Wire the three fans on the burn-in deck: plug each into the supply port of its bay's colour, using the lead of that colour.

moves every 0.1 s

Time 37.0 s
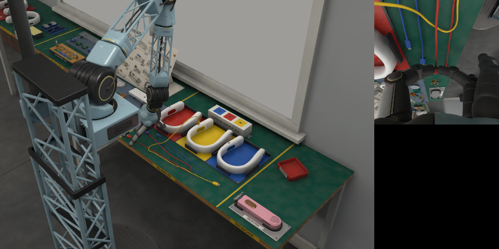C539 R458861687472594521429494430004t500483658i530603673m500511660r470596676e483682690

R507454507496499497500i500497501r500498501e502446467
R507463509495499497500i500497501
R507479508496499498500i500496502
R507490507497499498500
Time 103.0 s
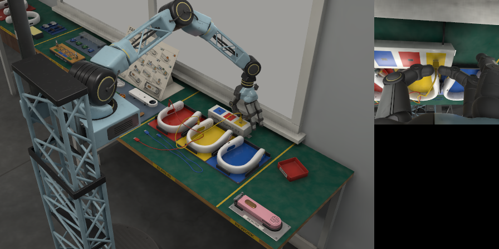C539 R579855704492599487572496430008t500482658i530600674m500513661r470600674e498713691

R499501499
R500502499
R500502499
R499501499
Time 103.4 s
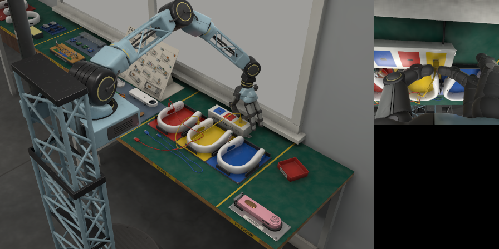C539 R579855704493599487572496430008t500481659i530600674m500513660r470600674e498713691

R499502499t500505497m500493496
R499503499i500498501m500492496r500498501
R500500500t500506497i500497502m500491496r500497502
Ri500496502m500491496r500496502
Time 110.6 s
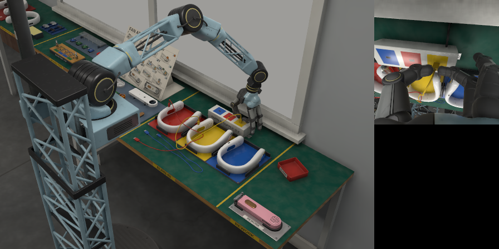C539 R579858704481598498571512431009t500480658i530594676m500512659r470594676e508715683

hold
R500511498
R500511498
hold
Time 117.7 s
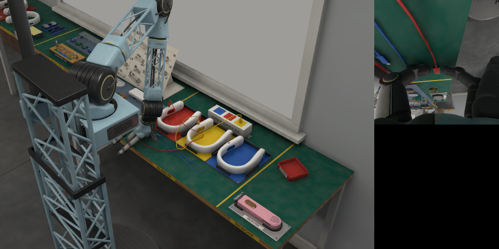C539 R451876683471592528421494439024t500475658i530623659m500523660r470625657e476703701

R500503500
R500503499
R500500500
hold
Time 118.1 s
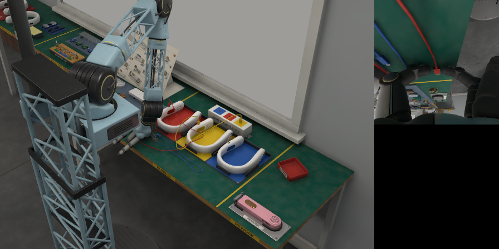C539 R451876683471592528421494439024t500475657i530623659m500523660r470625657e476704701

hold
R500500499
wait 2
Rt500501500i500502498m500499500
Rt500505500m500495500
R499500499
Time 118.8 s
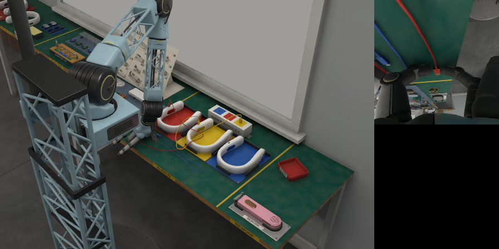C539 R451876683471592528421494439020t500477658i530622659m500520660r470625657e476704701

Rm500495500
R499500500t500503500m500495500
Rt500503500m500495500
Rt500503500m500495500
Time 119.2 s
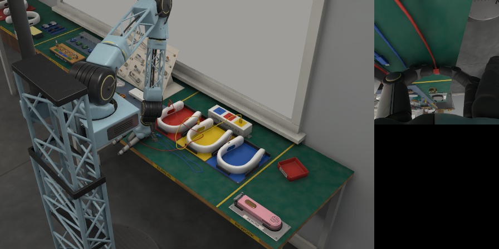C539 R451876683471592528421494439010t500481658i530622660m500515660r470625657e476704701

Rt500504500m500495500
Rt500500499m500498499r500500501
Rt500501498i500499500m500495497r500496504
Rt500502498i500495504m500495496r500493506
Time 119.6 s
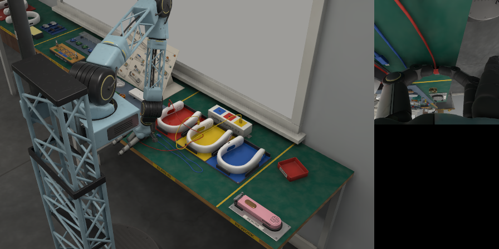C539 R451876683471592528421494439009t500481658i530619662m500514660r470623658e476704701

Rt500504499i500494505m500494497r500493506
Rt500504499i500496503m500495498r500492506
Ri500497502r500492506
Rr500492506
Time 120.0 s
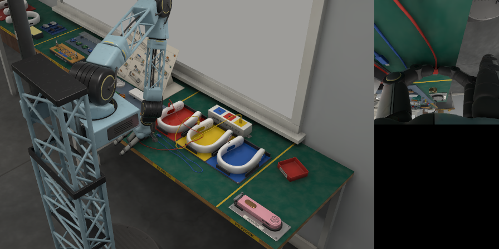C539 R451876683471592528421494439009t500481658i530610669m500513660r470613666e476704701

Rr500492505
Rt500504498m500493497r500493504
R500497500t500506497m500490495r500495503
R500493500t500508496i500502498m500487493r500493504
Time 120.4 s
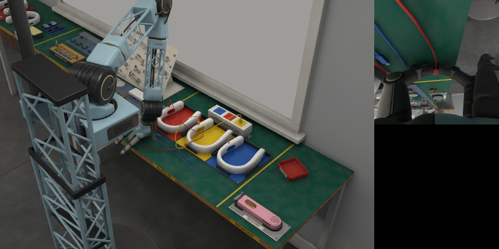C539 R451876683471592528421494439008t500481658i530608670m500513660r470605671e476703701

R500490500i500501499r500492504
R500489500m500487493
R500484500t500509495i500503498r500495503
R501476500r500496502
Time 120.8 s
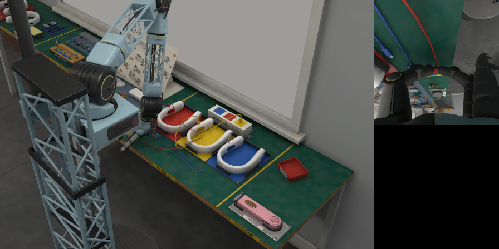C539 R451869683471592528421494439008t500482658i530604673m500513660r470598675e476697700

R502464500499500500500
R505456501498501501500
R513454503497504502500e500445474
R522457504495507503500e507447467
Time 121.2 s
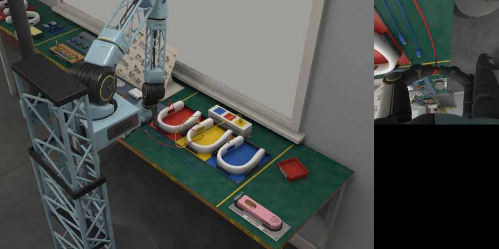C539 R455851683471592526419491443008t500482658i530605672m500513660r470595676e475677692

R526468506493509504500e521458462
R528479505493510504500e531471462
R530485505493509504500e532480464
R528488506493509504500e526485470
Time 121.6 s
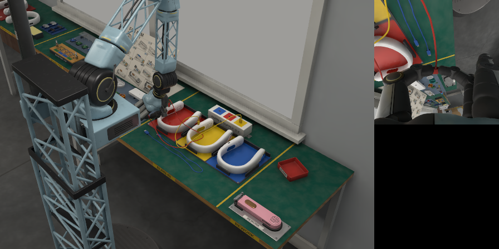C539 R467841686469593521412481456008t500482658i530605672m500513660r470595676e485662676

R528491507493509503500e511490484
R527494506493509503500e492495502
R527495505493509502500e478498515
R529495506492511502500e470502522
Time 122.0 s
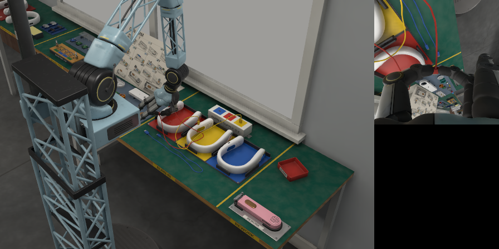C539 R481838688468594515407472474008t500482658i530605672m500513660r470595676e481660677

R535495507490513503500e473506522
R540495508489514503500e481510519
R546496509488515502500
R550497510486517502500
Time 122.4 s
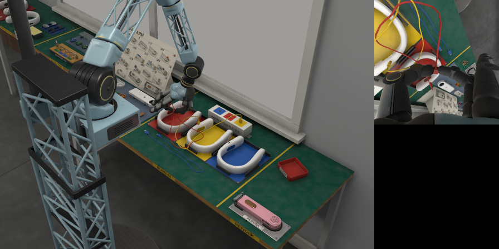C539 R497836691466594507406466497008t500482658i530605672m500513660r470595676e475664683

R553499511485519502500
R554500511485519501500
R554501510486519501500
R553503510486519500500
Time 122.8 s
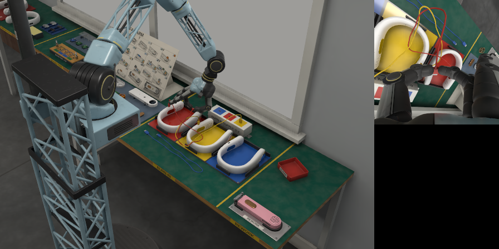C539 R521836695464593496411467531008t500482658i530605672m500513660r470595676e475677692

R554505510486519499500
R554507511486518499500
R552512510486518498500
R549518509486517498500
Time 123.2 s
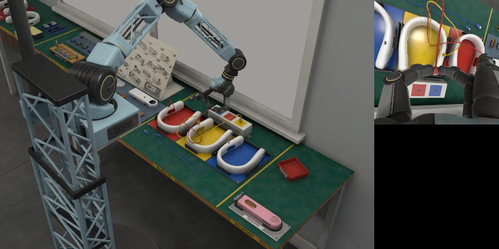C539 R544839700463592486423478560008t500482658i530605672m500513660r470595676e482697697

R537527507490513498500
R523533505494508498500
R510530502
R503522501
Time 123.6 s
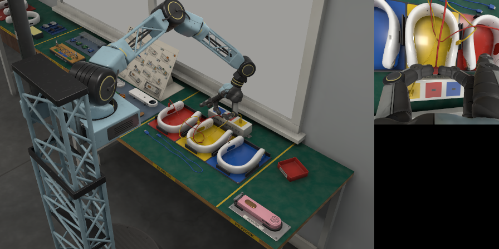C539 R552852701462591481430485569008t500482658i530605672m500513660r470595676e489716697

R500512500
hold
hold
hold
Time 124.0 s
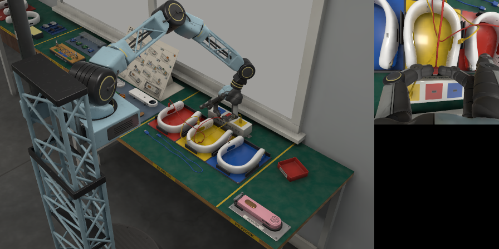C539 R552854701463591482430485569008t500482658i530605672m500513660r470595676e490718697

hold
hold
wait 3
R503506506
R506511512
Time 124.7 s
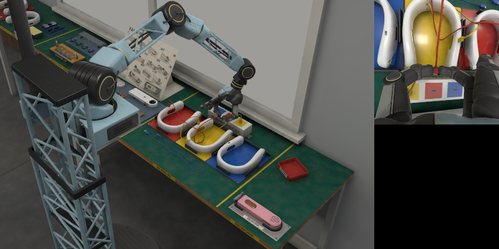C539 R553855703463591482430485569008t500482658i530605672m500513660r470595676e490719697

R505514510
R502512504
R502507503e504504497
R505502505501501499500
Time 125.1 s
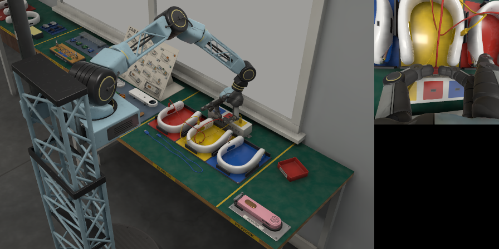C539 R555859706463591482430485569008t500482658i530605672m500513660r470595676e492724696

R505500505503501497500
R503499503505501496500
R501498502506501494500
R501499501506501493500
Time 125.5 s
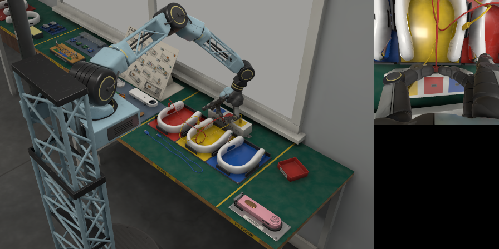C539 R556859707469594490430485570008t500482658i530605672m500513660r470595676e491720696

R501500501507502493500
R501499501507502493500
R501499500507501493500
R501499501507501493500
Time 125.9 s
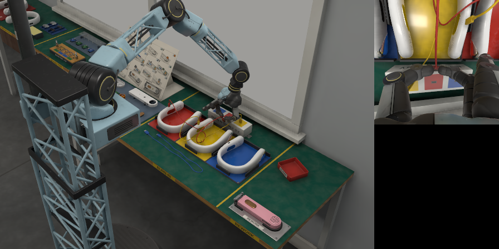C539 R557859708479598500430485569008t500482658i530605672m500513660r470595676e489712696

R501500501507502493500
R501500501507502492500
R501499501507501492500
R501499501507501493500
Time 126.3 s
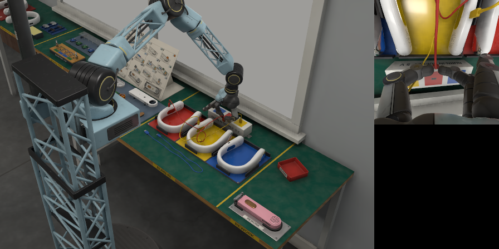C539 R557859709490599511430485570008t500482658i530605672m500513661r470595676e488705695

R501500501507501495500
R500500501505501496500
R500499501503501496500
R500499501502501497500
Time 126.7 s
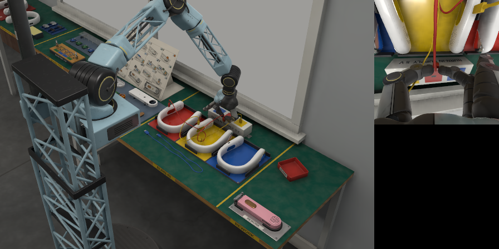C539 R558859709496598517430485570008t500482658i530605672m500513661r470595676e490699693

hold
R501501499501500500500
hold
R500500500
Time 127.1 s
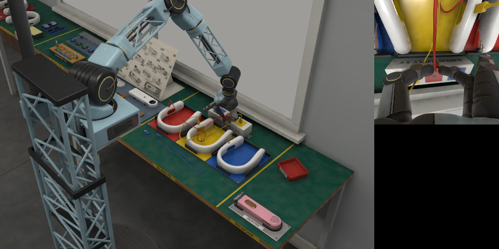C539 R558859709497598518430485570008t500482658i530605672m500513661r470595676e491699692

hold
hold
hold
R500499500498499502500
R500499500496499504500
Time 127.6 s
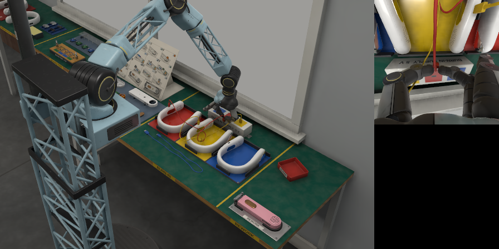C539 R558859709496598517430485569008t500482658i530606672m500513661r470595676e490699692

R500500500494499506500
R501498500493499507500
R501493501493498507500
R501489501492498506500
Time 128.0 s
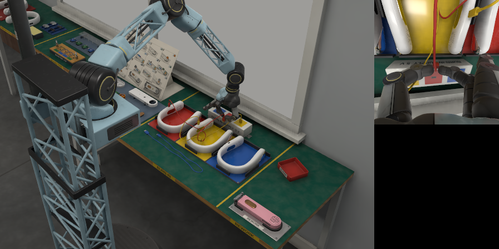C539 R558858709486599508430484569008t500482658i530606672m500513661r470595676e488705695

R505485504492499503500
R509484509492499498500
R512487513492499495500
R513491514493499493500
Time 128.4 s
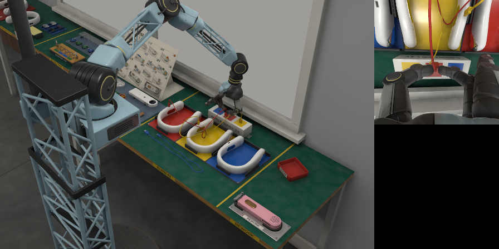C539 R561852712487599496429493570008t500482658i530606672m500513661r470595676e483709699

R511496513495499494500
R508499509497499496500
R505500505
hold
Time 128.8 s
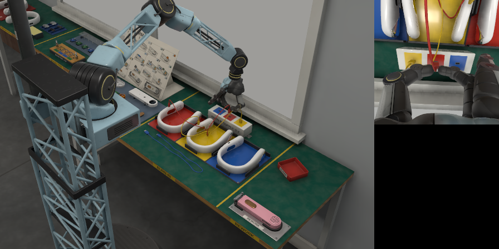C539 R565850716493599491428501569008t500482658i530606672m500513661r470595676e480713702

hold
hold
hold
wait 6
R500501500499500500500
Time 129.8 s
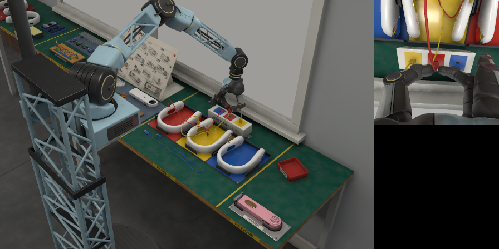C539 R565850716493599491428501569008t500482658i530606672m500513661r470595676e480713702

R501503500
R502505500499501500500e505505499
R502505500
R501504501
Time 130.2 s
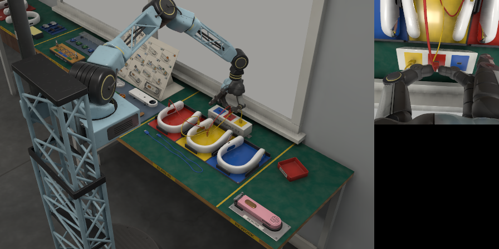C539 R566852716493599489428502570008t500482658i530606672m500513661r470595676e481714701

R500503501
R500502501
R500502500
R500502500
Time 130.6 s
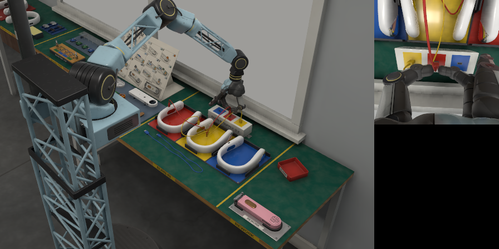C539 R566853717493599490428502570008t500482658i530606672m500513661r470595676e481715701

hold
R500501500
R500502500
R500502500
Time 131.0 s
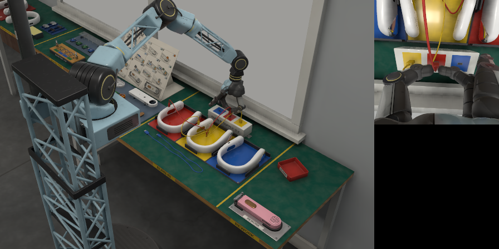C539 R566854717493599490428502570008t500482658i530606672m500513661r470595676e481716701

R501502500
hold
R500502500
hold
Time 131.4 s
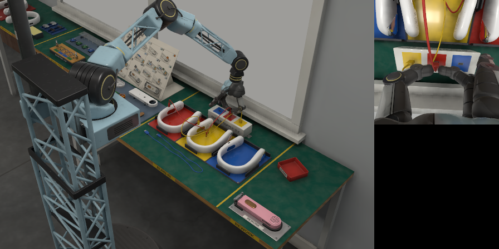C539 R566855717493599490428502570008t500482658i530606672m500513661r470595676e481717701

R500502500
R500500500
hold
hold
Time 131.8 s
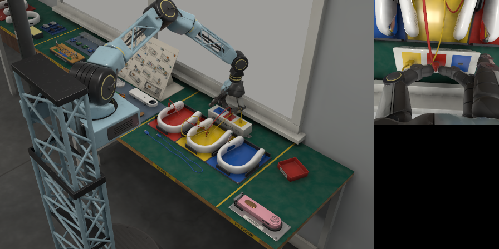C539 R566855717493599490428502570008t500482658i530606672m500513661r470595676e481717701

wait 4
R500499500
hold
hold
R499500500
hold
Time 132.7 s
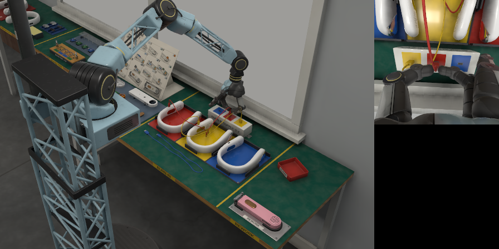C539 R566855717493599490428502570008t500482658i530606672m500513661r470595676e481716702

hold
R500501500
R500502500
R500502500
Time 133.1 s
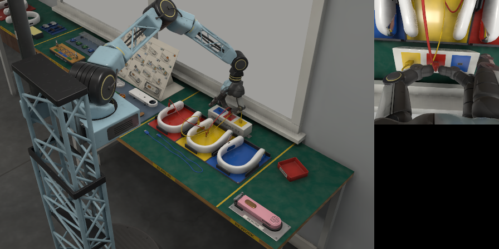C539 R566855717493599490428502570008t500482658i530606672m500513661r470595676e481717702

hold
R500502500
R500503500
hold
R500500500
hold
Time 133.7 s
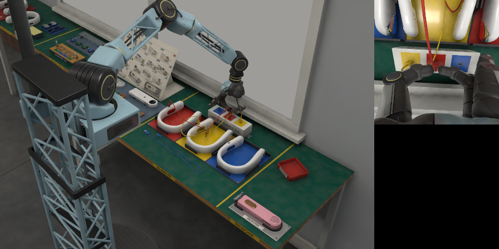C539 R566855717493599490428502570008t500482658i530606672m500513661r470595676e481717702

hold
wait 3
R500501499t500510495m500484491
R500502499t500512494m500481489
R500504499t500512493
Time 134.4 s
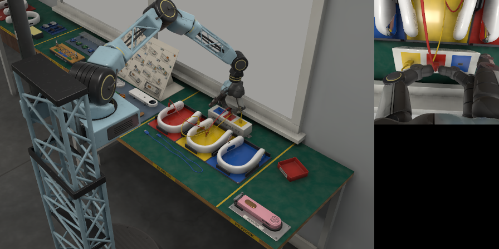C539 R566855717493599490428502570008t500482658i530606672m500513661r470595676e481717702

R500505499
R500506499
R500506499
R500507499
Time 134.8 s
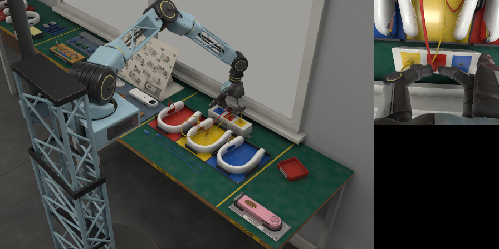C539 R566856717493599490428502570008t500482658i530606672m500513660r470595676e481718702

R500508499
R500508499
R499508499
R499509500
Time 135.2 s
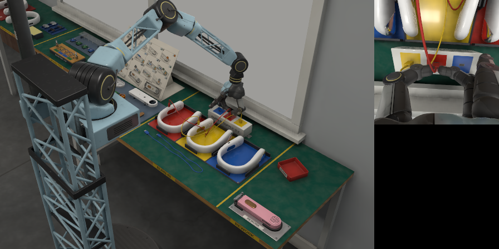C539 R566858717493599490428502570008t500482658i530606672m500513660r470595676e482719702

R499508500
R499508499
R499509499
R499510499
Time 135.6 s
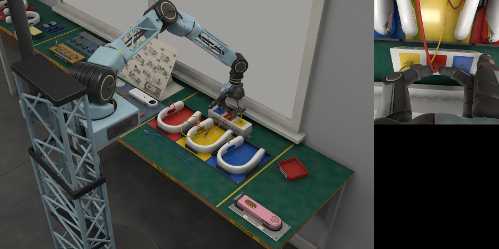C539 R566858717493599490428502570008t500482658i530606672m500514660r470595676e482719701

R499511499
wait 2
R500508500t500510496i500504497m500484492r500502499
R500505500t500497503i500505496m500499501r500509496
R500502500t500482508i500513491m500519508r500517490
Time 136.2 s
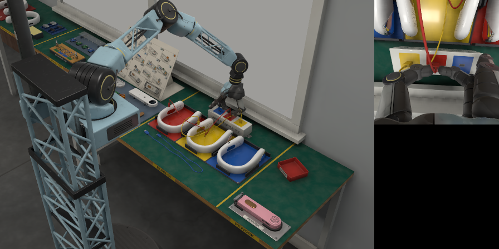C539 R566858717493599490428502570009t500482658i530606672m500513660r470598675e482719701

R500499500t500476509i500514490m500527509r500525484
R500490500t500475507m500527508r500521485
R499477499t500480503i500505496m500514503
R499465499t500486500i500505495m500504500
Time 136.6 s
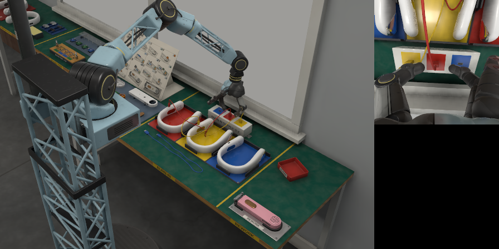C539 R566853717493599490428502570060t500457667i530618663m500540669r470622659e480716702

R496458498t500492499i500506494r500503497
R486457497501499500500t500500499
R472462494502499500500t500506499e475455500
R460473490502498499500t500507500e469455500
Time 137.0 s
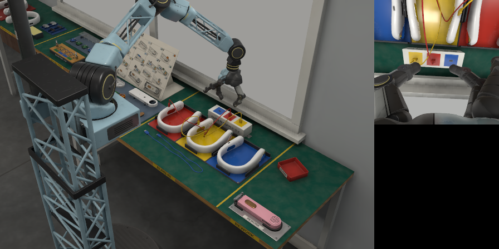C539 R560836716493599492428501569065t500452667i530624657m500540669r470622659e472699702

R453485488502497498500e466460500
R449495487502497498500i500501500
R448499487502497499500t500502500
R449502487502497499500
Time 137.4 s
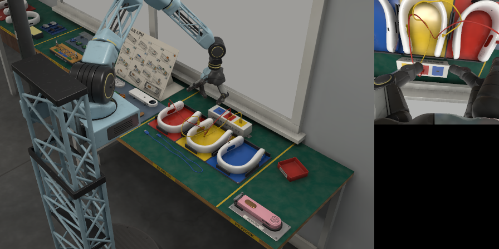C539 R538832710497600496425500566060t500457667i530626656m500540669r470622659e458683701

R449504487503497498500
R449506487503497498500
R449507487502497498500
R450508487502497499500
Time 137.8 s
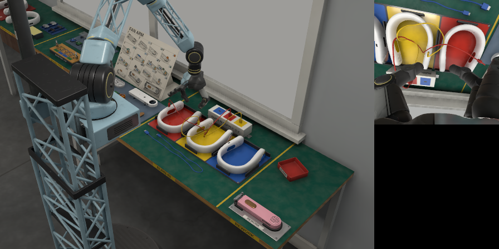C539 R516835705501600500422500562060t500457667i530625657m500540669r470622659e448672698

R449510487503497499500e495479489
R451511487503497498500e502481488
R454512488503498498500
R461513491502498499500e514491491
